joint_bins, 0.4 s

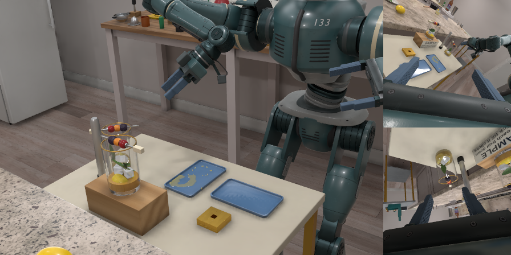R joints 118 41 -114 129 -118 103 -55, 454 -240 224, 58 -51 -64, 67 75 0, 60. L joints 0 31 36 143 -79 80 1, 338 209 278, 53 -82 -20, -74 -57 37, 110. Torso joints 392. Base. Camera 1349 583 695, -69 -57 -44, -62 78 -6

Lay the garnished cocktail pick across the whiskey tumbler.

done
